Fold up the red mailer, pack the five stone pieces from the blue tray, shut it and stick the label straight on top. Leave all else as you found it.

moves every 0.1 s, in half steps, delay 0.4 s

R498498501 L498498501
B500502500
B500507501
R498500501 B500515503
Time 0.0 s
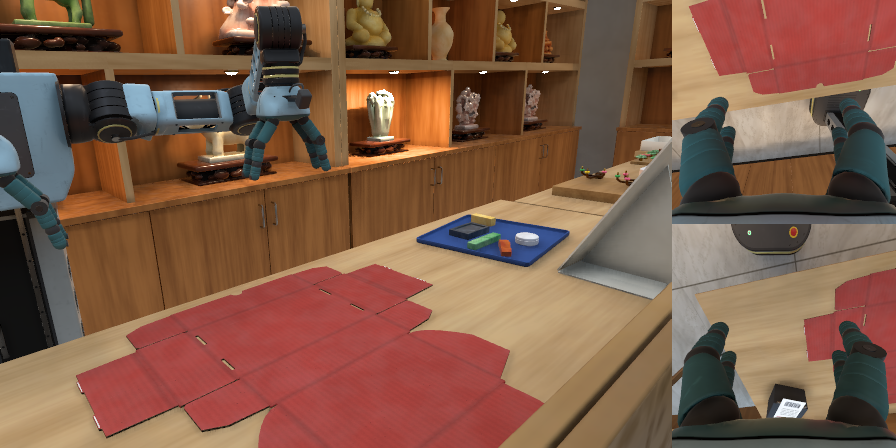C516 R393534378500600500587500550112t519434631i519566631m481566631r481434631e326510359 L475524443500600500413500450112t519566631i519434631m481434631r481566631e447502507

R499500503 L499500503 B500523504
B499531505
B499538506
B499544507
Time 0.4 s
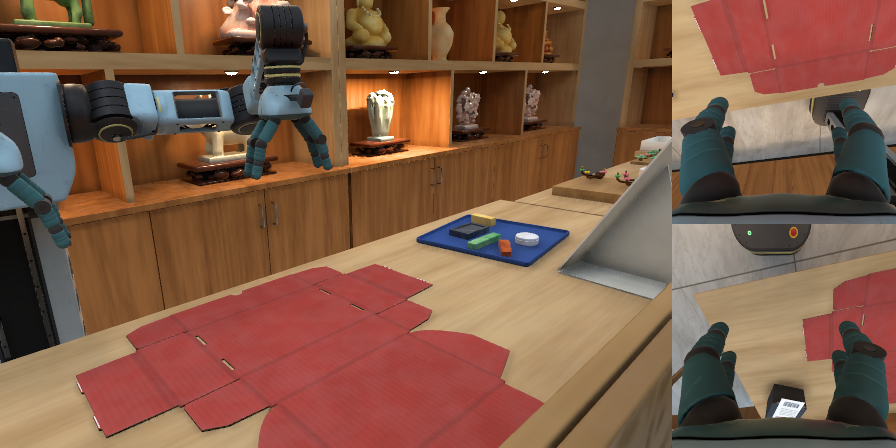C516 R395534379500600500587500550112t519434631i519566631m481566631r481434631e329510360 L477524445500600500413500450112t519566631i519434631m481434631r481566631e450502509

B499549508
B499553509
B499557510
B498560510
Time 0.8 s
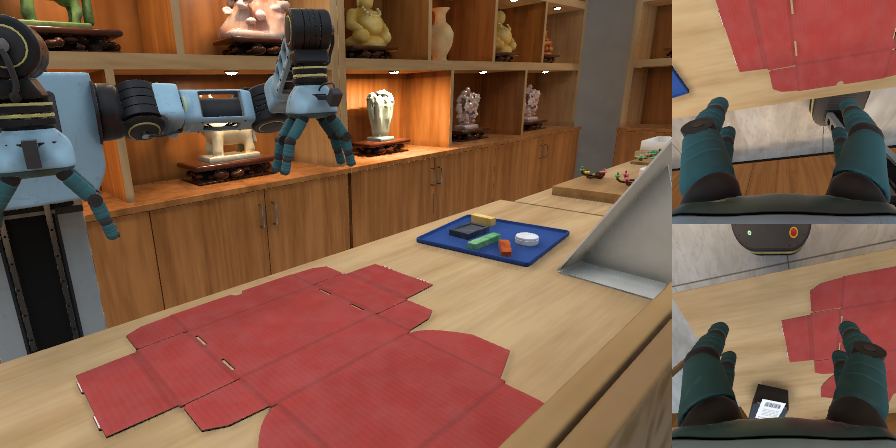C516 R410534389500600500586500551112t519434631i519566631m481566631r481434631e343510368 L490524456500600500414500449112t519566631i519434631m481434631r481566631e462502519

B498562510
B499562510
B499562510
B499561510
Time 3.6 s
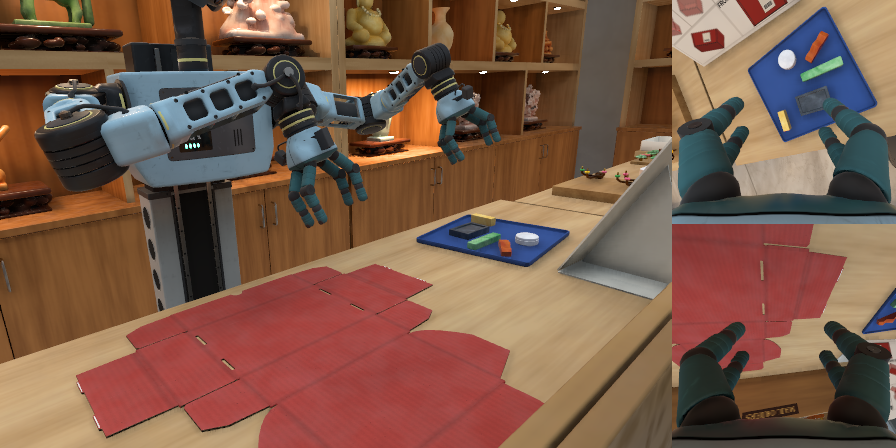C516 R496541429545588483563482575075t519455631i519547631m481547631r481454631e406512405 L579527507551582473414547480075t519545631i519454631m481454631r481546631e519513584

R476502442447468460500t500512500i500488500m500488500r500512500 L505424436500556401500t500488500i500512500m500512500r500488500
R467500447445468464500t500505500i500488500m500488500r500512500 L491424433498554402500t500489500i500512500m500512500r500488500
R456498456443468469500t500506500i500494500m500494500r500506500 L473428430498554402500t500494500i500507500m500507500r500494500
R450498465443466472500i500494500m500494500r500506500 L458434425498556402500t500497499i500506499m500506499r500494499
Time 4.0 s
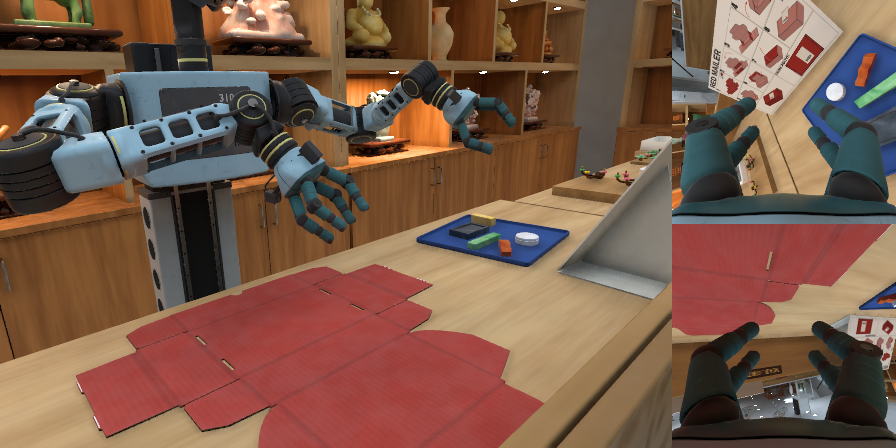C516 R498542417571565473545488588047t519470631i519534631m481534631r481467631e389517401 L587517497574546451449586503049t519531632i519466632m481466632r481534632e513520587

R442500475441464478500t500505499i500493498m500493498r500507498 L444446422501558403500t500496499i500506499m500506499r500494499
R437502482442462482500t500513495i500480493m500480493r500520493 L432460417502558405500t500491497i500513496m500513496r500487496
R430502489440462488500t500499500i500499500m500499500r500501500 L421476415502558405500t500497500i500505499m500505499r500495499
R427504496440460490500t500496501 L413490413502558405500t500503501i500498501m500498501r500502501
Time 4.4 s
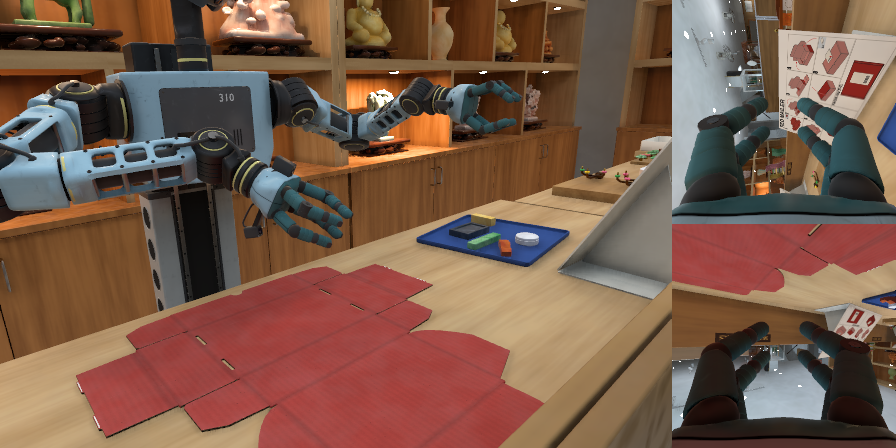C516 R493542409585543470529508595029t519478631i519524631m481524631r481476631e376519400 L585505487572509431497599511029t519521631i519476632m481476632r481524632e510523588

R424506503440458495500 L407504412502558405500
R422506506442458498500 L405514415501556403500e558494442
R419506510443456503500 L404526421498554402500
R418506511444456504500 L406536429498554402500
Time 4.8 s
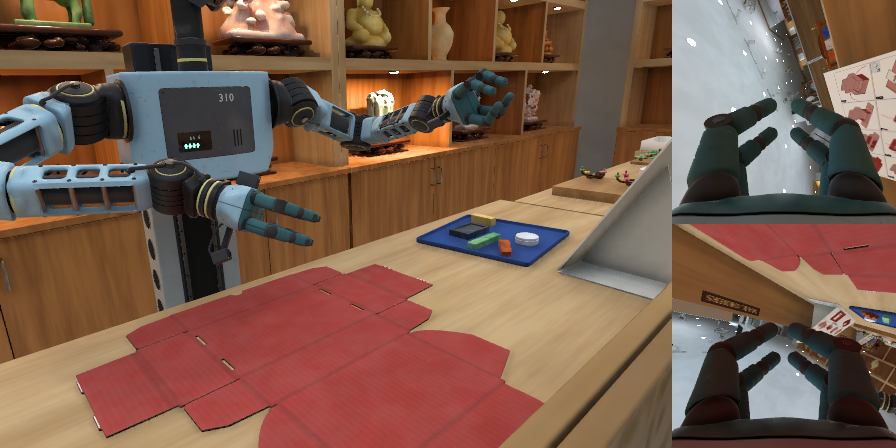C516 R483542407594526478511538592013t519484630i519514629m481514629r481486629e359519403 L574498472541478411553585504015t519515630i519485629m481485629r481515629e512524586

R418504511444454509500 L413550439498552402500
R419502510445454510500 L420562446500550401500
R420498507447454514500 L425574452500550401500
R423498505448454516500 L428584453501552400500
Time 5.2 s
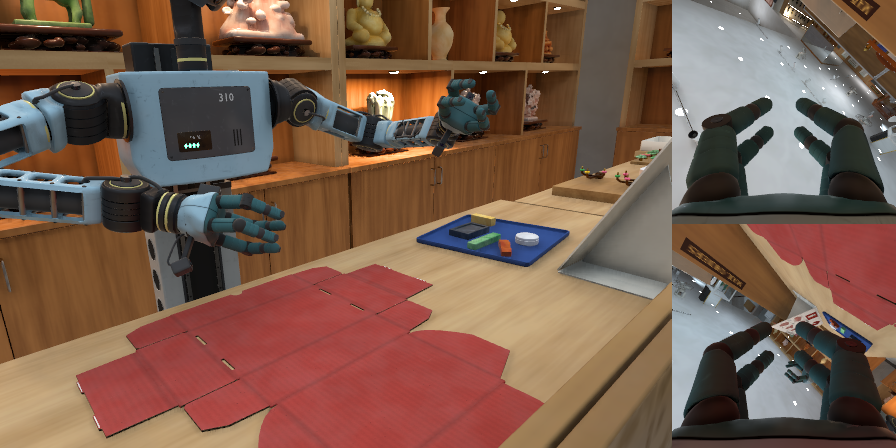C516 R470542408598520495490567573023t519480631i519520631m481520631r481480631e343515408 L557500457495467406588544481024t519520631i519480631m481480631r481520631e521523577

R427498500452454521500 L432592451504554401500
R432500497452454525500 L436598450506554404500
R436504492452456530500 L443598450507554406500
R440508488453458534500 L449596452507556406500
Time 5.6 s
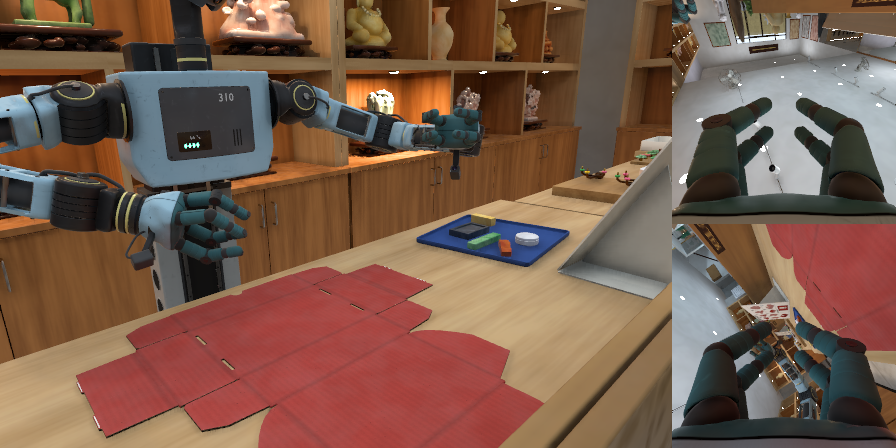C516 R455543410594530515467586539024t519480631i519520631m481520631r481480631e330506416 L541513447448484416586485451024t519520631i519480631m481480631r481520631e531524559

R443512481453460538500 L456590452507558406500
R446516477455460542500 L462584451510558407500
R447518472456462544500 L470574448508558408500
R448520469459462547500 L478566445507556406500
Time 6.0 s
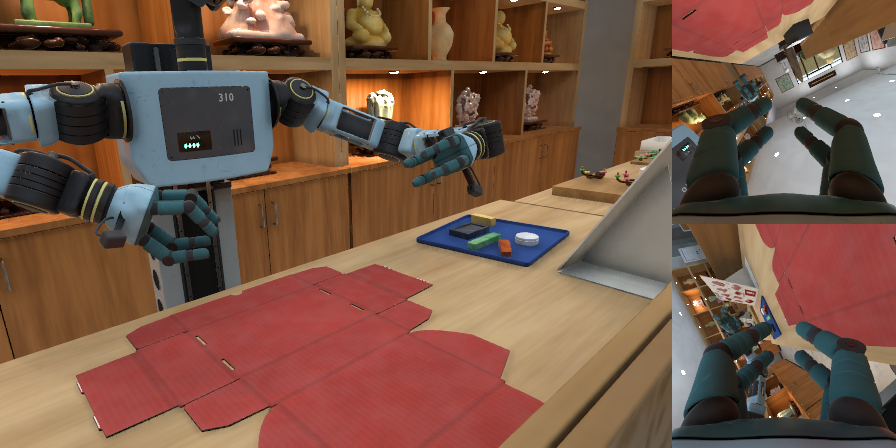C516 R443544410582550527448585503024t519480631i519520631m481520631r481480631e327502419 L531531439426522437546448428024t519520631i519480631m481480631r481520631e534526540

R446520466460464549500 L483554442505556405500
R445520464463464551500 L487544437502554405500
R442520460467464553500 L490530431499554404500
R445522464471466551500 L493522429496552411500
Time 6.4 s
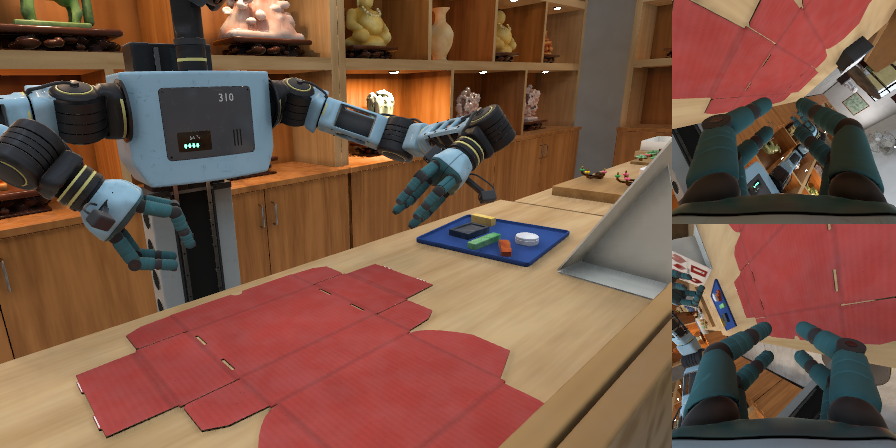C516 R434548406560575527432566469024t519480631i519520631m481520631r481480631e328501417 L525546430432564465488442419024t519520631i519480631m481480631r481520631e534521520

R461542475479476539500 L496538448498538436500
R480566487488488522500 L498564473497520464500
R496586498 L499586494
R501588502 L499590503
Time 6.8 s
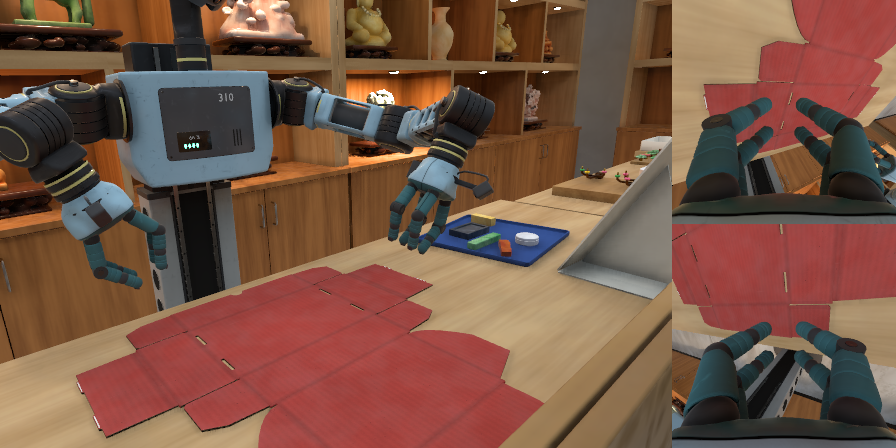C516 R423553399530593520426536444024t519480631i519520631m481520631r481480631e334503412 L525553419467593482436464432024t519520631i519480631m481480631r481520631e530514504

R502566503 L499568503
R499538503 L499540503
hold
R499502503 L498504504
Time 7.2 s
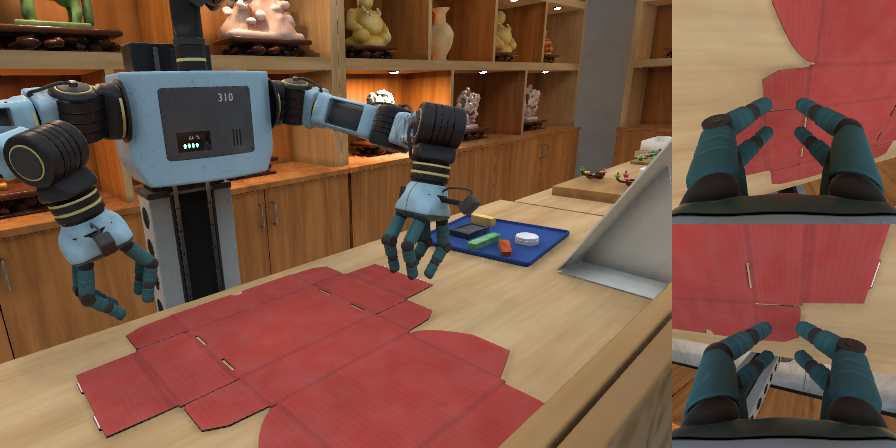C516 R420564397520597517426526438024t519480631i519520631m481520631r481480631e336505411 L525564416480597484425475438024t519520631i519480631m481480631r481520631e528515501

hold
hold
hold
hold
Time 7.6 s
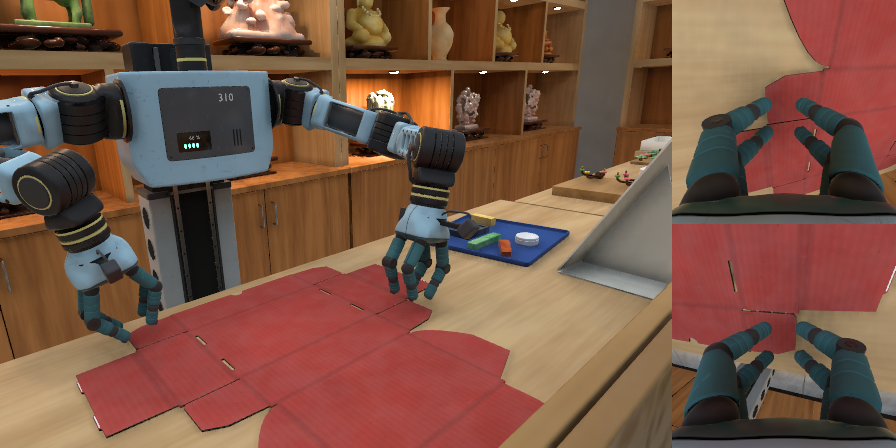C516 R420571397520597517426526438024t519480631i519520631m481520631r481480631e337507411 L525571416480597483426474438024t519520631i519480631m481480631r481520631e527518501

hold
R500498504
L500498504
hold
R499498503
L499498503
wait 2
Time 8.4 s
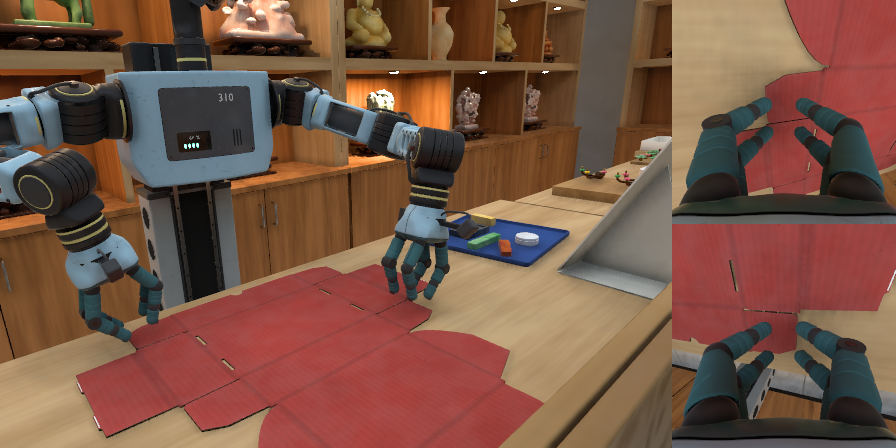C516 R420571397520597517426526438024t519480631i519520631m481520631r481480631e337507411 L525571416480597483426474438024t519520631i519480631m481480631r481520631e527518502

R504512502 L504512502
R508526502 L507526503
R514528500 L500530504
R517520501 L493520504
R521508511 L496508509
R522502524500502500500 L508502516500502500500
